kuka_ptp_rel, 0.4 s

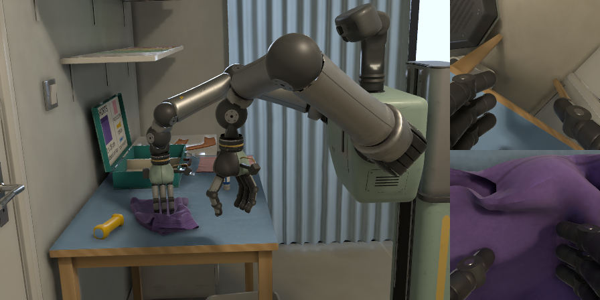R joints 111 18 -128 71 -66 28 43, 646 -193 816, -1 0 -100, -16 99 0, 57, tips 0 -38 145, 23 37 146, 0 37 146, -23 37 146. L joints 131 32 -112 124 -71 27 35, 432 129 932, 3 0 -100, 82 57 3, 54, tips 0 37 145, 23 -35 147, 0 -35 147, -23 -35 147. Torso joints 589. Base. Camera 439 1238 1352, 0 -97 -24, -100 0 -3

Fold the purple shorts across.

R: PTP_REL {A1 -0.58, A2 -0.05, A3 -0.04, A4 -0.17, A5 0.38, A6 -0.38, A7 0.08}
R: GRIP(60.1)
R: SET_index({index_x 0.0, index_y 1.0, index_z 0.0})
L: GRIP(53.4)
